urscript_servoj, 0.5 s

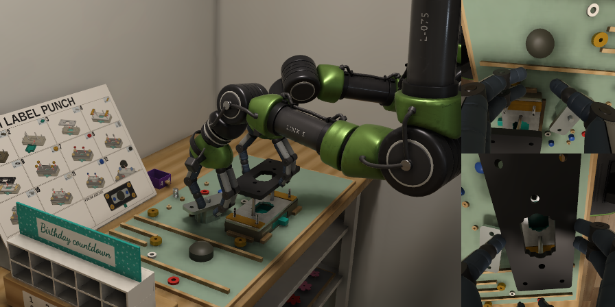R joints -39 -7 106 -26 -68 -138, 415 -11 125, 0 0 -100, -100 1 0, 79, tips 0 -48 145, 12 49 146, -12 49 146. L joints -11 -13 109 -8 -57 -168, 445 160 111, 0 0 -100, 100 -2 0, 27, tips 0 23 146, 12 -21 146, -12 -22 146. Torso joints 786. Base. Camera -110 1019 630, 48 -80 -37, -85 -52 2
servoj([-0.6769, -0.1208, 1.8512, -0.4558, -1.1910, -2.4025]) # right
rq_move(95) # right
set_thumb([0.000, -0.048, 0.145]) # right
set_index([0.012, 0.049, 0.146]) # right
set_middle([-0.012, 0.049, 0.146]) # right
servoj([-0.2007, -0.2188, 1.9022, -0.1391, -1.0003, -2.9235]) # left
rq_move(200) # left
set_thumb([0.000, 0.023, 0.146]) # left
set_index([0.012, -0.021, 0.146]) # left
set_middle([-0.012, -0.022, 0.146]) # left
set_torso([0.786])
set_base([0.000, 0.000, 0.0000])

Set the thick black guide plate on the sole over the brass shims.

servoj([-0.6683, -0.1174, 1.8123, -0.4464, -1.1590, -2.4054]) # right
rq_move(125) # right
set_thumb([0.000, -0.010, 0.136]) # right
set_index([0.012, 0.015, 0.141]) # right
set_middle([-0.012, 0.016, 0.141]) # right
rq_move(199) # left
set_index([0.012, -0.022, 0.146]) # left
set_base([0.000, 0.000, 0.0001])
